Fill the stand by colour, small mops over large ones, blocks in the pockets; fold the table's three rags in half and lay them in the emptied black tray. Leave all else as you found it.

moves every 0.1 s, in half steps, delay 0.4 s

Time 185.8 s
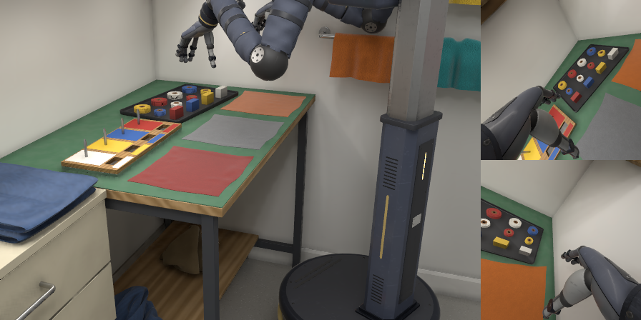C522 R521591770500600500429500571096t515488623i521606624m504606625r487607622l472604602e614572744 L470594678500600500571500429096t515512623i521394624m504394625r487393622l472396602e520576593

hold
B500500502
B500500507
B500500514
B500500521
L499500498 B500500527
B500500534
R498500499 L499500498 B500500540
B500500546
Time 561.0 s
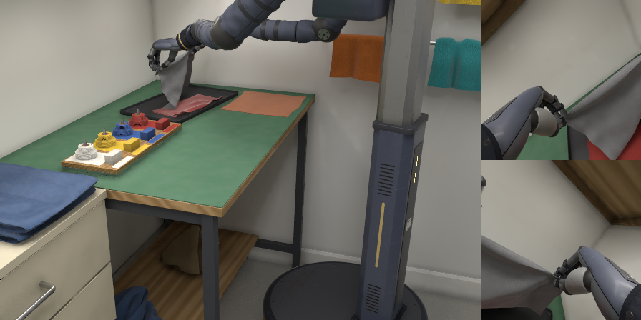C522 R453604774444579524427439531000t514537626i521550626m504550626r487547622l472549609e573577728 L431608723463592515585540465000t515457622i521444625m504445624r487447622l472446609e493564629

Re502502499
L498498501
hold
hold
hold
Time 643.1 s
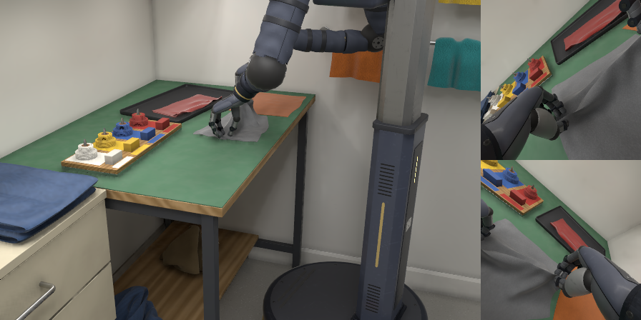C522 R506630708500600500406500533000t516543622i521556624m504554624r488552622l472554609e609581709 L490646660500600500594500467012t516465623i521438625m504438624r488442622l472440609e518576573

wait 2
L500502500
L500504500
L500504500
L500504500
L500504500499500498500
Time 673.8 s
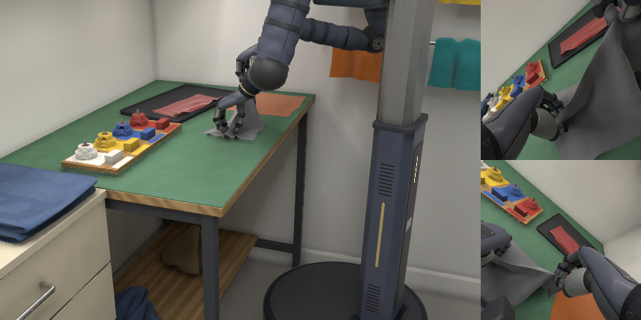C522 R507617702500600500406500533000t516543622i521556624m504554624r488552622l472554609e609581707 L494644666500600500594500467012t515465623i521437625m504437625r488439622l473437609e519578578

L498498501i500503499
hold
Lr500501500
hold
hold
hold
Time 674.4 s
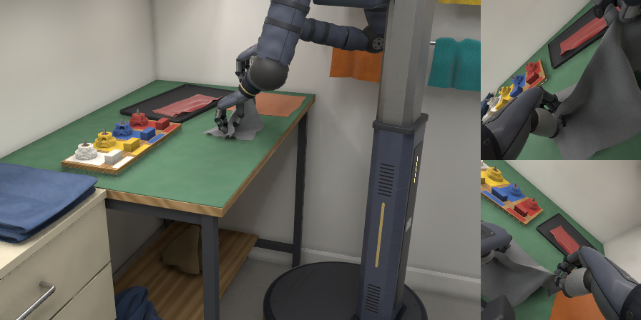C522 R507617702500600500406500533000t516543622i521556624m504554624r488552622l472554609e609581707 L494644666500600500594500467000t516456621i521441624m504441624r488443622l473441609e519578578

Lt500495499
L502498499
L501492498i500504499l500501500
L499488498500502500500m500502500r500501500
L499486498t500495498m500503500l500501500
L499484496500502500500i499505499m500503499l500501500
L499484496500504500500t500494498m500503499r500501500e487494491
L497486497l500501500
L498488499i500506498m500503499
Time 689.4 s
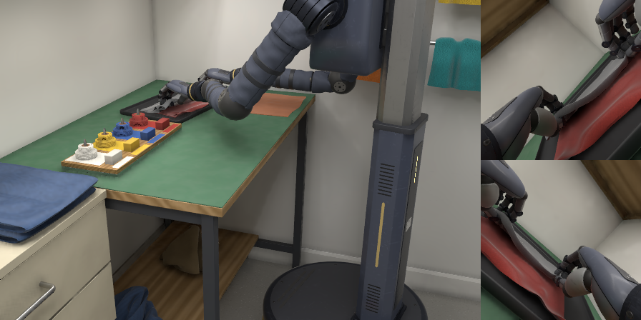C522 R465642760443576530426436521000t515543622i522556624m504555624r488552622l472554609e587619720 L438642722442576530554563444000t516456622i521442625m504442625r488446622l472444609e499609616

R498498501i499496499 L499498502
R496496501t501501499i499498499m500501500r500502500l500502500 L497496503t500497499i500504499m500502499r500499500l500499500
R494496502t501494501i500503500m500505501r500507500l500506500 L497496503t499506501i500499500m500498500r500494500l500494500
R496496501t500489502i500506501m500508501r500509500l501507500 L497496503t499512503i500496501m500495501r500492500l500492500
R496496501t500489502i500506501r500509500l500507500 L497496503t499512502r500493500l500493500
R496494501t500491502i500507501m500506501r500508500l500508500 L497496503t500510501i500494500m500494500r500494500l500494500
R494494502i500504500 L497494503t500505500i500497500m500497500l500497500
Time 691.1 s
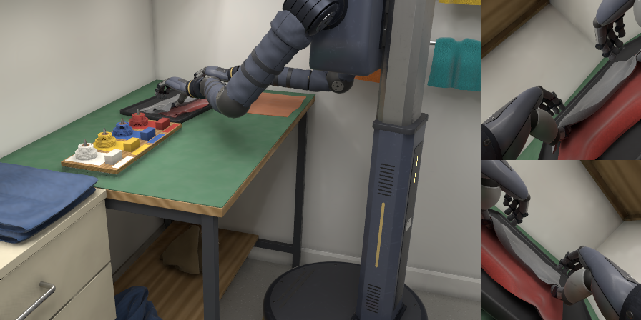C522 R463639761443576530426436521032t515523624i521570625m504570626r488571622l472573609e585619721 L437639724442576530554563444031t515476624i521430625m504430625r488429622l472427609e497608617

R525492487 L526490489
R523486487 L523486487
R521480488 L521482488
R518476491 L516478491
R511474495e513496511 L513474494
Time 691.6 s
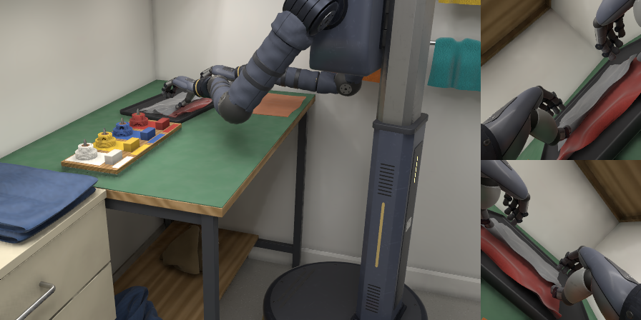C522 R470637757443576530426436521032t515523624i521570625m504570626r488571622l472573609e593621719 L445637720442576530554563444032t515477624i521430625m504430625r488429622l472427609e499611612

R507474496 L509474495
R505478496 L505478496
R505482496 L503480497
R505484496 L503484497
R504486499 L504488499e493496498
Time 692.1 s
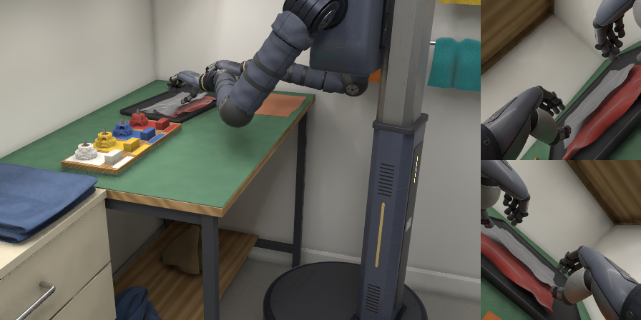C522 R474632755443576530426436521032t515523624i521570625m504570626r488571622l472573609e597621719 L449632718442576530554563444032t515477624i521430625m504430625r488429622l472427609e500612609

L502492499e493496498
R500498500 Le498498499
L500500500
hold
R501500498t500497500i500503500m500503500r500503500l500503500 L502500499
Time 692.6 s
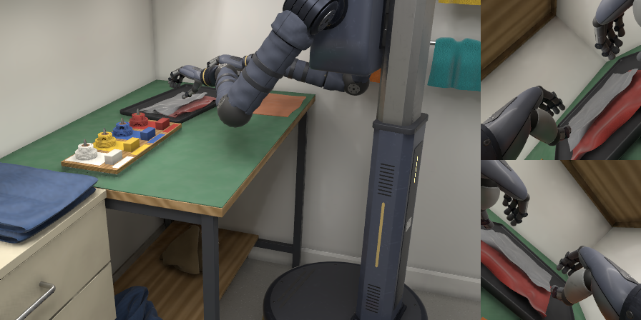C522 R475627754443576530426436521032t515523624i521570625m504570626r488571622l472573609e598620721 L450627717442576530554563444032t515477624i521430625m504430625r488429622l472427609e498611608

R509500493497500497500 L508500492501500498500
R517500487494500493500t500497500i500503500m500503500r500503500l500503500 L515498481500498494500
R526498480491502490500t500496500i500504500m500504500r500503500l500504500 L525496470499496490500
R533498476490502488500r500503500 L531496462499496488500m500499500r500499500
R540496472487504485500t500495500i500505500m500505500r500505500l500505500 L538496452498494486500e508510462
R545498469484504482500i500503500m500503500r500503500 L545496446499494482500t500501500i500499500l500499500
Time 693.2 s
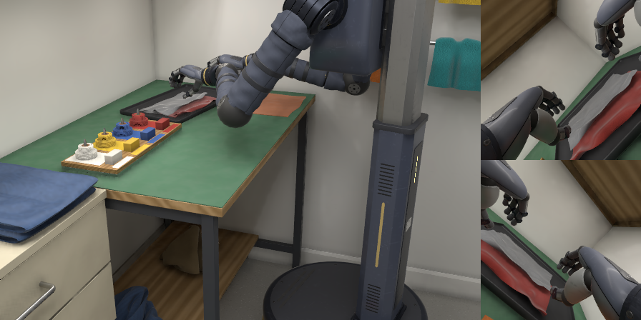C522 R477627753444578529425438522037t515521624i521573625m504573626r488574622l472575609e599620721 L451627716443576530555563445032t515477624i521430625m504430625r488429622l472427609e499611607

R549500467484502480500t500495500i500505500m500505500r500505500l500505500 L548496441499494482500
R551504467484502480500i500503500m500503500r500503500l500503500 L549496436496494480500
R551508467485502477500t501494500i500505500m500505500r500506500l500505500 L544498434496492480500
R551512469487502475500t501497500i500503500m500503500r500503500l500502500 L536500428497492482500m500499500r500499500e513504449
R552516471488500472500t500494500i500506500m500506500r500506500l501503500 L524502425497492482500e507498444
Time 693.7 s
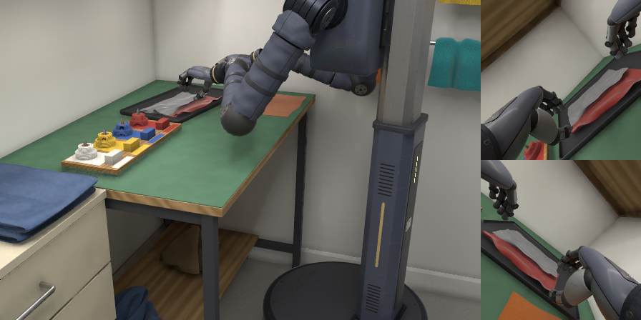C522 R487627745456587521418451531049t514515624i521579625m504579626r488579622l472582609e604621720 L461626703453584527565554447033t515477624i521429625m504429625r487428622l472426609e501614598

R551518473490500472500t500497500i500503500m500503500r500503500l501503500 L516504423495490481500e506496446
R549520476490500472500t500494500i500506500m500506500r500506500l500506498 L505508422493488483500e506492446
R547522476489500474500t500496500i500503500m500503500r500503500l500503499 L499508421492490486500
R540526478490500478500t500494500i500506500m500506500r500506500l500506498 L494510421492490486500
R531528483493500483500r500503500 L492510421492490486500t500501500i500499500l500499500
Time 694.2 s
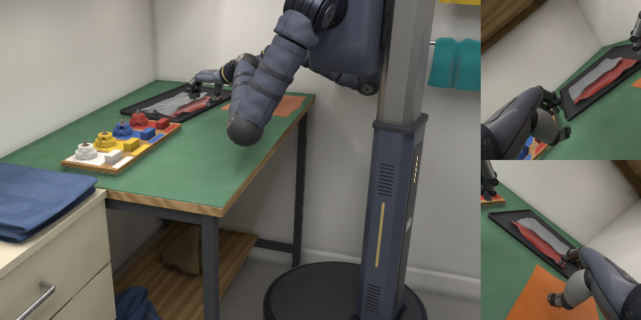C522 R502631736477597509410475537063t515508624i521586625m504586626r488587622l472588609e609620720 L471626684466591522577540451035t515478624i521429625m504428625r487427622l472426609e505616584

R520532490497500488500t500494500i500506500m500506500r500506500l500506498 L490510422492490486500
R513534494498500492500 L490508422492490486500
R508528498498500494500t500496500i500504500m500504500r500504500l499503498 L492508419492490486500e498466434
R504520499499500496500 L492510421494490487500e497460432
R501516498l500501500 L491510426494492487500
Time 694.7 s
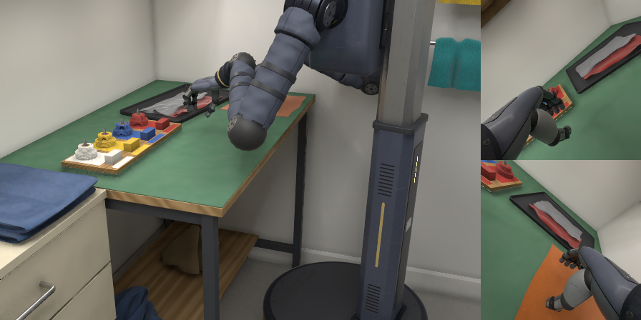C522 R514638730496600501408496538077t515501624i521593626m504593626r488593622l473595607e612620720 L471629662478597513586526457035t515478624i521428625m504428625r487427622l472426609e507613569

R499514498r500501500l501499501 L493508431494492487500
R500512500 L493506440493492490500
R501510502l500501500 L495506452494494493500
R501506502 L497504466496496495500
R500504500 L498502478
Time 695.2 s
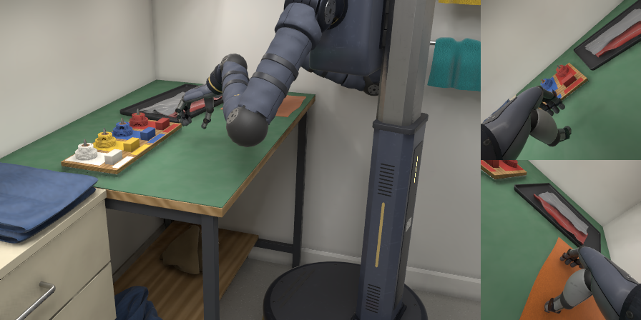C522 R515644730500600500408500538087t515496624i521598626m504598626r487598622l472599605e614620719 L469632640489599506592512463036t515479624i521428625m504428625r487427622l472425609e507603551

L499502488499498498500
hold
Rm501501500
hold
hold
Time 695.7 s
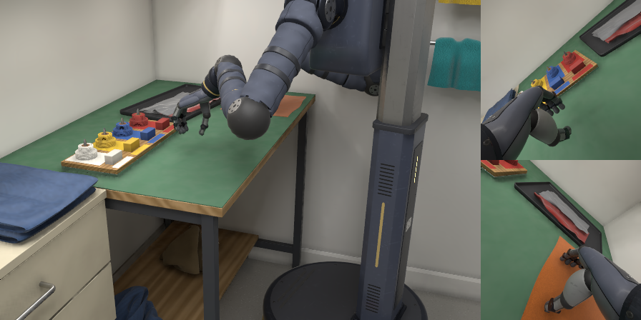C522 R515646730500600501408500538087t515496624i521598626m504598626r487599622l473598606e615620718 L468633630495600502594506467036t515479624i521428625m504428625r487427622l472425609e508595541

R497502490
R493502481
R490502474m501501500
R489502470m501500500
R488502466
R487502462
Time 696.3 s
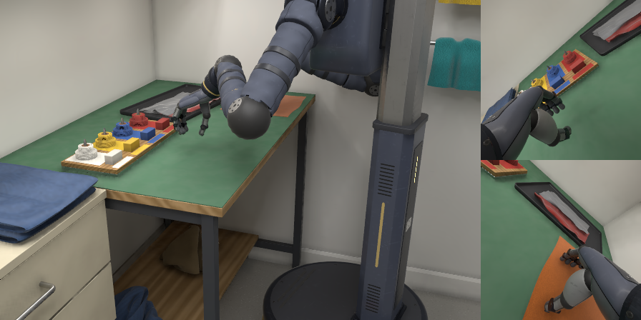C522 R515646728500600501408500539088t515496624i521598626m504599625r487599622l473598606e614621717 L468633630495600502594505467036t515479624i521428625m504428625r487427622l472425609e508595541

R486502456
R485502452m501499500
R484502450t501500500
R485502452
R485502452e480504481
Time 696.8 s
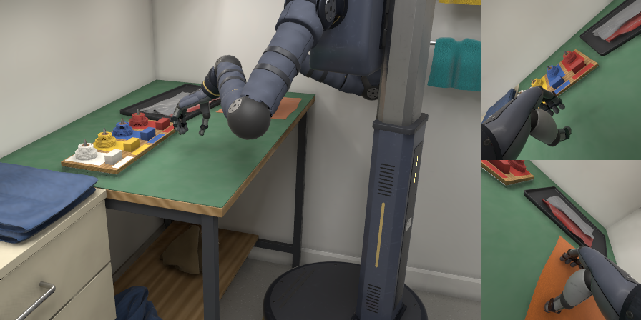C522 R512646720500600501408500539088t515496624i521598626m504599625r487599622l473598606e611622713 L468633630495600502594505467036t515479624i521428625m504428625r487427622l472425609e508595541

R484502450e480502495
R485502452e477500507
R485502452m500499501e476498511
R484502450e472498512
R484502450e470498513
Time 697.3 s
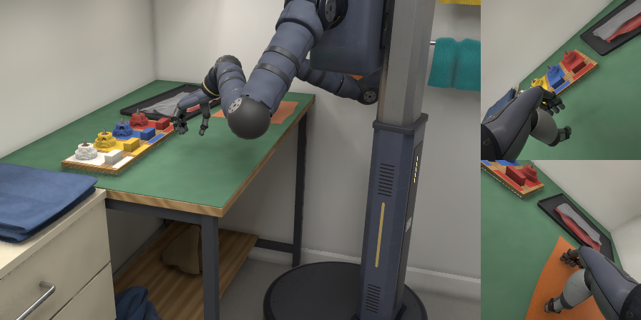C522 R507646706500600501408500539088t515495624i521598626m504599625r487599622l473598606e605624706 L468633630495600502594505467036t515479624i521428625m504428625r487427622l472425609e508595541

R484502450e468496511
R485502452m502498500e467496509
R483502453e466496505
R485502454e469500492
R486502456e476502480
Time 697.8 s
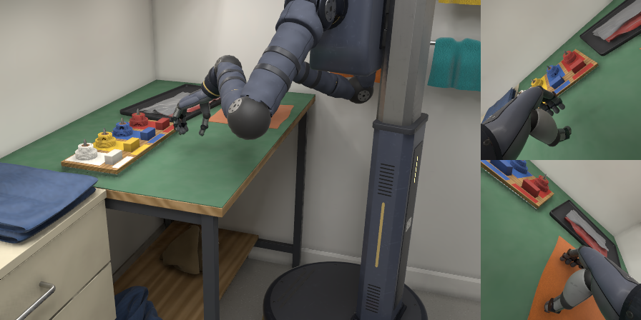C522 R503646695500600501408499539088t515495624i521598626m503599625r487599622l473598606e600624709 L468633630495600502594505467036t515479624i521428625m504428625r487427622l472425609e508595541

R487502460
R488502464
R489502470m501500501
R492502473
R493502477
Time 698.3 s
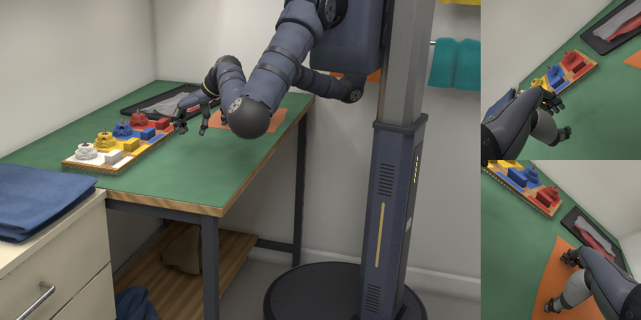C522 R499646683500600501408500539087t515495624i521598626m504597625r487599622l473598606e592624708 L468633630495600502594505467036t515479624i521428625m504428625r487427622l472425609e508595541

R495502481
R494502485
hold
hold
hold
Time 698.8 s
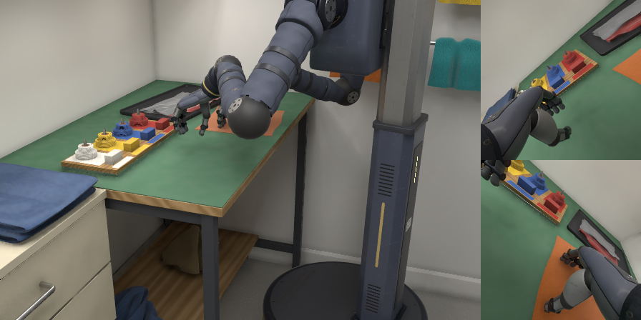C522 R497646676500600501408499539088t515495624i521598626m504598626r487599622l473598606e588624702 L468633630495600502594505467036t515479624i521428625m504428625r487427622l472425609e508595541

R500494500
R501486502t500503500i500497500m500497500r500497500l500499501
R499478504t500505501i500498501m499499500r500495500l500497501 L502502501
R500478506t500511502i500495501m499498500r500495500l500496502 L505502503
R501484510t500501500i500499500m500501500r500496500l500498501 L508502506
R502490516500498500500t500501500m500499500 L509502510499500498500
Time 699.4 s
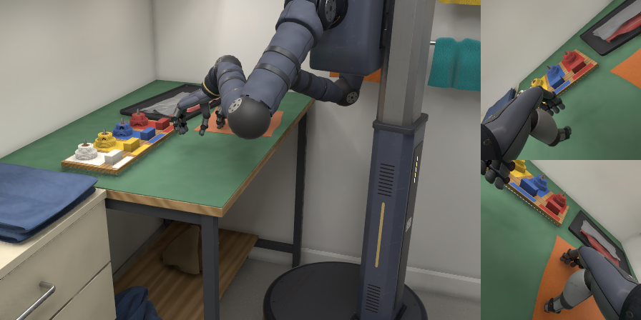C522 R497646674500600501408500538087t515495624i521598626m505598626r487599622l473598606e587624701 L468633630495600502594505467036t515479624i521428625m504428625r487427622l472425609e508595541

R505492524t500496499m500498500r500497500l500499500 L511502516
R504492530500498500500t500500499i500494499m500492499r500495500l500496502 L514504521
R507492540500496500500t500501499i500492499m500496499 L521504529499500498500
R509492547t500506500m500495500r500495500l500494501e512494542 L525506537
R512494557500498500500t500504500i500495500m500495500e514488558 L529506544498498499500
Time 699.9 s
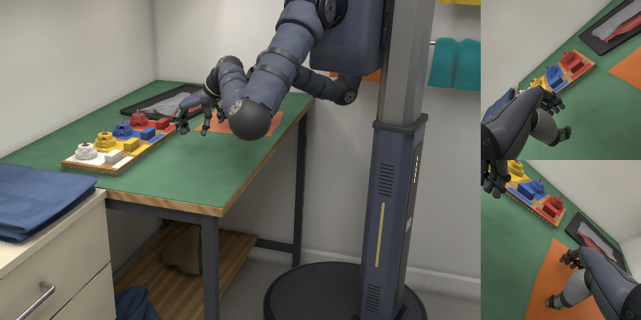C522 R497641676500600500407500538079t515501625i521595626m504596626r487592622l472594607e586624702 L469634631496600502594505467036t515479624i521428625m504428625r487427622l472425609e508597542

R514494563500498500500t500508500i500494500r500495500l500495500e519488559 L533506551
R514498565t500504500m500495500r500496500 L534506555
R513498561500498500500t500507500i500495500m500495500r500495500l500495500 L533506551499500498500
R513498554t500504500i500496500m500495500r500496500 L530504546
R511498547500498500500t500504500i500495500m500495500r500495500l500495500 L524504541e502518545
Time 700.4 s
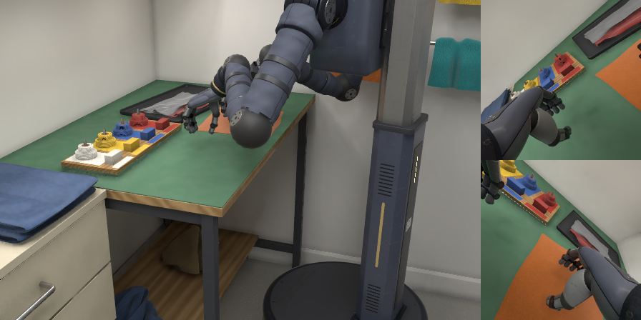C522 R499639688500600500407500535067t515505625i521586625m504588625r488586622l473587609e589622712 L475635639497600501595503468036t515479624i521428625m504428625r487427622l472425609e509605552

R508500535t500504500i500496500m500495500r500496500 L519504532e501512533
R505502526t500504500m500495500 L514502521
R504502513t500504500 L507500510
Ri500499500m500499500
Rt500507499i500495500m500498500
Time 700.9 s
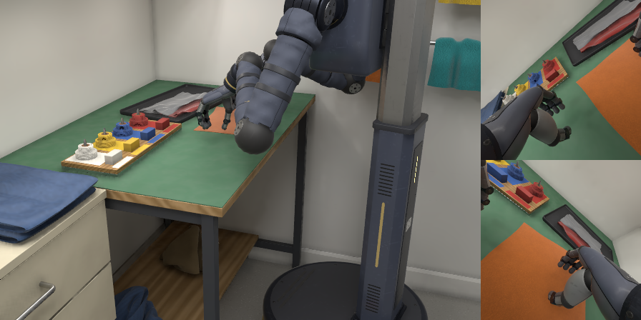C522 R503638705500600500406500534050t515513625i521577625m504579625r488578622l472579609e596619724 L484637654498600500595502468036t515479624i521428625m504428625r487427622l472425609e511615569

Rt500502499i500499500m500499500
Rt499500500i500501500
Rm500501500e502510479
Re505520453
Re506522440
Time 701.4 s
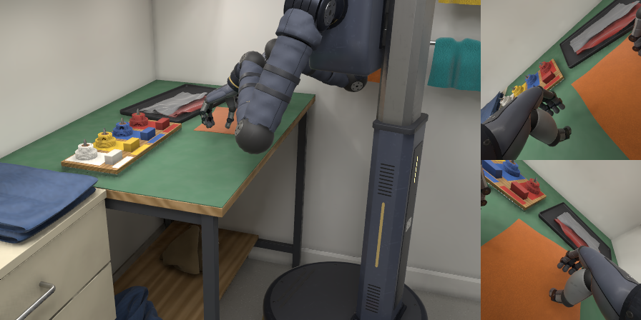C522 R503639707500600500406500534039t515520624i521573625m504575625r488576622l472578609e597618725 L485637656498600500595502468036t515479624i521428625m504428625r487427622l472425609e511616571

R500500500500498500500e503516453 L500500500
Re502508477
R501500502500500500500
hold
hold
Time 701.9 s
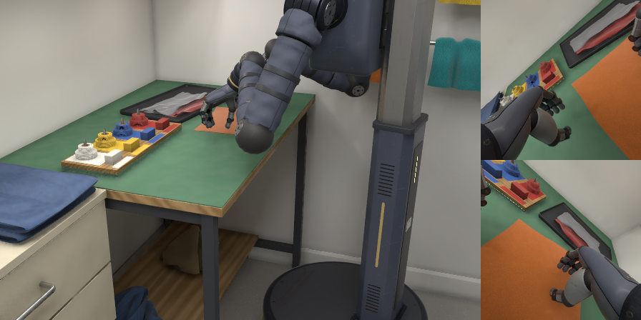C522 R503639707500600500406500534042t515518624i521575625m504575625r488576622l472578609e598622717 L485637656498600500595502468036t515479624i521428625m504428625r487427622l472425609e511616571

hold
R502500508 L504500507
R505500517t501501500r500499500l500499500 L509500516
R506500527i500499500m500499500 L513502525
R507500531t500501500i500501500m499500500r500498500l500499500 L517502531499498498500
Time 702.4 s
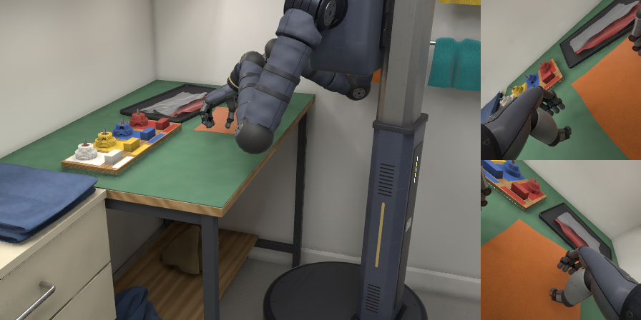C522 R503639707500600500406500533042t515518624i521575625m504575625r488576622l472578609e598623714 L485637656498600500595502468036t515479624i521428625m504428625r487427622l472425609e511616571

R508500537500498500500t500505499i500498500m500499500r500499500l500499500 L519502536
R509502539t500501500m500498500r500499500l500499500 L521504538
R509502539t500504500m500499500l500499500 L520506536
R507502533t500499500m500499500r500499500l500499500 L517506532
R505502526t500499500m500499500 L513506525
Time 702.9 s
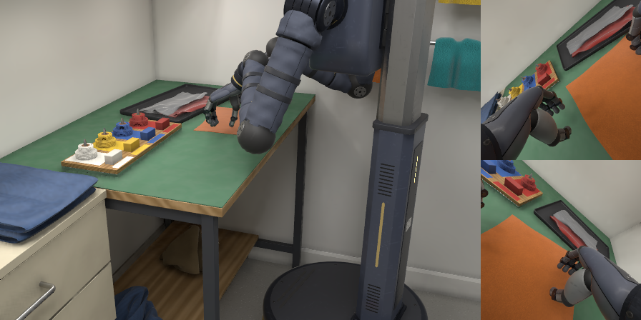C522 R505639714500600500405500533039t515520624i521575625m504575625r488575622l472577609e601621718 L489637663499600500595501469036t515479624i521428625m504428625r487427622l472425609e513619579

R504504520500498500500 L510508520e499500517
R502504516 L508508514
R503506512 L507508510
R502510508 L507512509
R502514508 L504516507
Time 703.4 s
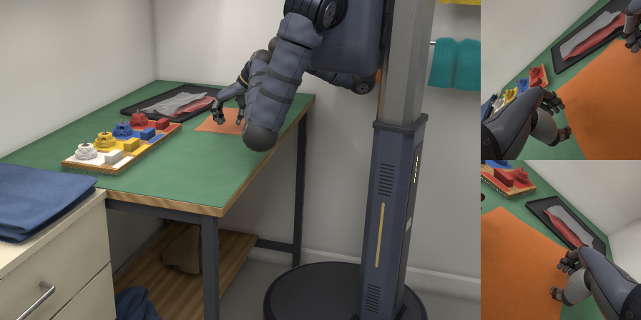C522 R507639722500600500405500532037t515521624i521573625m504573625r488574622l472576609e604620722 L493639670499600500595501469036t515479624i521428625m504428625r487427622l472425609e515620586

R502514506 L504516505
R501514504 L503514503
R501512502 L501512502
R500512500 L500512500
R500512500 L500512500
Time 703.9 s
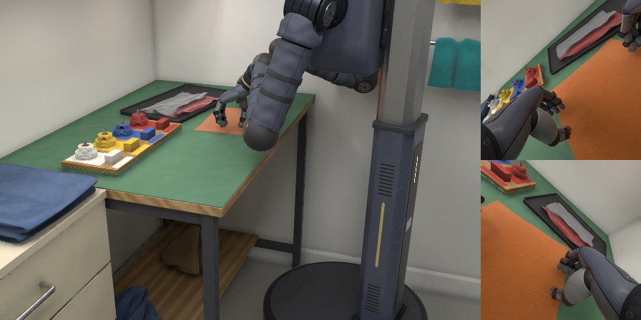C522 R507642725500600500405500531037t515521624i521573625m504573625r488574622l472576609e606619723 L495642673499600500595501469036t515479624i521428625m504428625r487427622l472425609e515621588

R500510500 L500510500
R500506500 L500506500
R500504500 L500504500
L500504500m500499500
R500502500 Lm501499500
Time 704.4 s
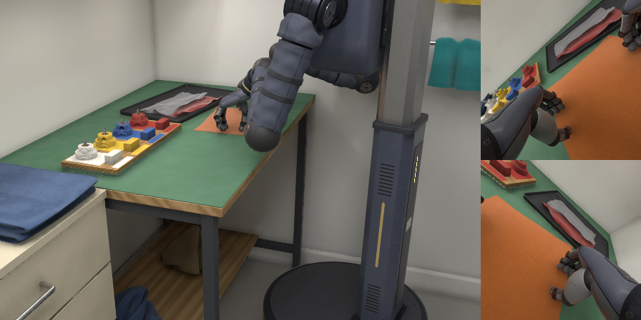C522 R507646725500600500405500531037t515521624i521573625m504573625r488574622l472576609e608619723 L495646673499600500595501469036t515479624i521428625m504428625r487427622l472425609e517621587

Rt500502500i500498500m500498500r500498500l500497500 Lr500502500l500503500
Rt500505500m500499500r500495500l500494500 L500504500t501495500i500503500m500501500r500506500l500506500
Rt501510498i500496499m500498499r500495500 Lt501489498i500506499m500503499
Rt501515497i500494499m500496499r500496500l500496500 Lt502485497i500508498m500504499
Ri500494499m500495499r500497500 Lt501487497m500504499r500502500l501502500
Rm500496500l500498500 Li500505499m500503500r500502500l501502500
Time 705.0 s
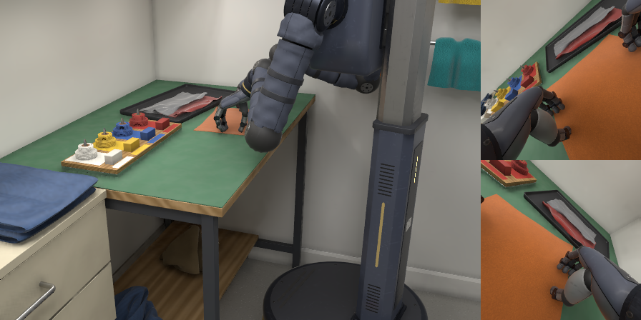C522 R507646725500600500405500531036t515521624i521572625m504572625r488572622l472574609e608619723 L495646673499600500595501469036t515479624i521428625m504428625r487428622l472427609e517621587

Rt500504499i500496499m500496500r500497500l500497500 Lt500496499i500504500m500503500r500503500l500503500
Ri500496500m500497500r500497500 Lm500503500
Rt500503500m500497500r500497500l500497500 Lt500497500i500504500m500503500r500502500l500502500
Rt500503500i500497500m500497500r500497500l501497500 Lm500503500r500502500l500502500
Rt500503500m500497500r500497500 Lt500497500i500504499r500502500l500503500
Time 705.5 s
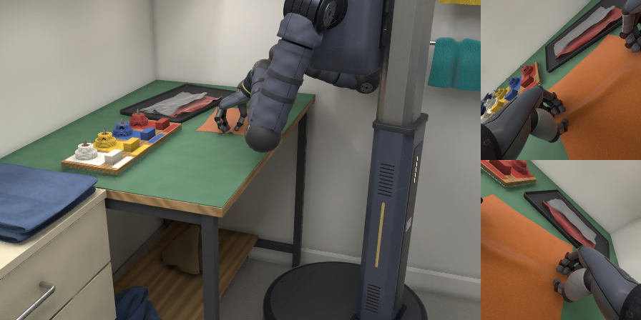C522 R507646725500600500405500531015t516536621i521565624m504568624r488567622l472568609e608619723 L495646673499600500595501469015t516463621i521435624m504432624r487434622l473432609e517621587

Rt500503500i500497500m500497500r500497500l500497500 Lt500497500i499504499m500503500r500503500l500503500
Rm500497500r500497500 Li499504499
Rt500501500r500497500l500497500 Li500503500m500503500r500502500l500502500
Rt500498501m500498500r500497500l500497500 L500500500t499501500i500501500r500502500l500502500
R500498500t499496502i500501501 L500498500t499503501r500502500l500502500
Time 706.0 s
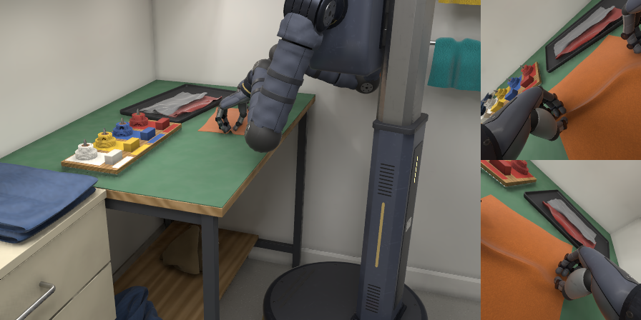C522 R507646725500600500405500531006t516541621i521560624m504563624r488562622l473564609e608619723 L495646673499600500595501469007t516460621i521439624m504436624r487438622l472436609e517621587

R500496500t499495502l500498500 Lt499504502i500499501m500500501r500502500
R500496500t499496502m500500501r500499500 L500496500t499505502i500498501l500501500
R500496500t499491502i500504501m500504501r500507500l500507500 Lr500501500l500501500
Lt500507502i500496501m500497501r500493500l500494500
L500498500
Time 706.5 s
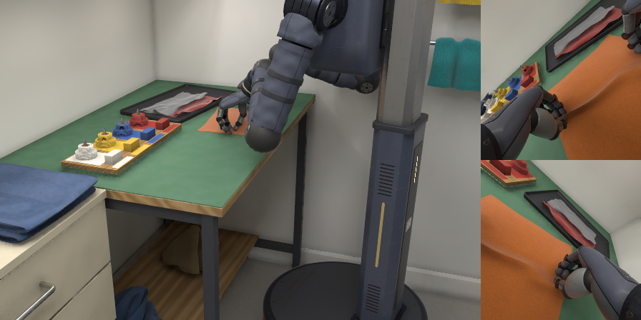C522 R507646725500600500405500531005t516540622i521559625m504560624r488558622l472560609e608619723 L495646673499600500595501469005t516460622i520442624m504439624r488441622l472440609e517621587

Lt500505501m500498500
hold
Rt501498500 Lt500499500i500501500m500502500r500502500l500501500
R500502500499500498500
R500502500498500494500 L500498500t500496500i500504500m500504500r500504500l501504500
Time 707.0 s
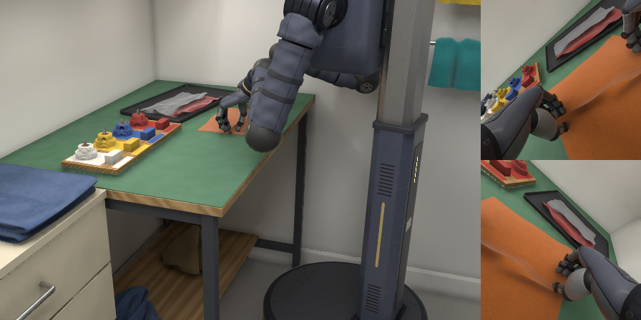C522 R507645725500600500405500531017t515531625i521563626m504564625r488564622l472566609e608619723 L495646673499600500595501469017t515469625i521437625m504436626r487436622l472435609e517621587

R500504500498500494500t500498500 Lt500495498i500502499m500501499
R500504500499500496500 L500498500t500498500i500502500m500502500l500502500
hold
R499502498499500498500
Lt500497500i500503500m500503500r500503500l500503500
R500504500 Lt500495498i500502499m500502499
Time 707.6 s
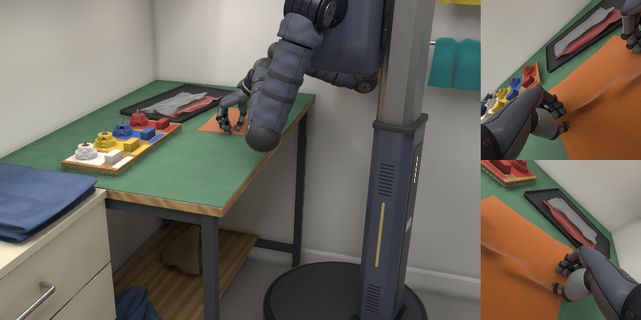C522 R507646725503600499405503532018t515530624i521563626m504564625r488564622l472566609e606619723 L495645673499600500595501469011t515465624i521440625m504439625r488439622l473438609e517621588

Ri500501499 Lt500498500i500503500m500502500
Lt500496499i500502500m500501500r500505500l500505500
Lt501492498i500504499m500502499
Lt500501500i501500500m500501500r500499499l500499500
Rt499496501i500502501m500502501r500502500l500502500 Lt500500501i500503500m500504500r500505499l501503500
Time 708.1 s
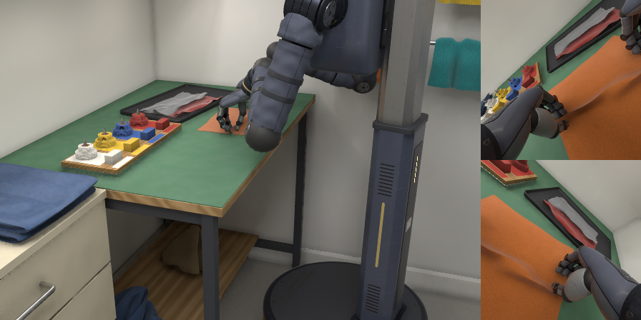C522 R507646725504600499405504532019t515530624i521563626m504564625r488564622l472566609e605619723 L495645673499600500595501469006t515463624i521442625m504442625r488442622l472440609e517621588

Lt499499501l500505500
R498502501t499494500i500503500m500504500r500503500l500503500 Li500505500m500505500r500505500l500505500
Ri500503500m500504500 Lt500495500i500505500m500505500r500504500l500505500
R496502501t500492500i500505500m500506500r500503500l500503500 Lt500494500i500506499m500505500
R496502501m500505501 Lt500493499i500507498m500506499
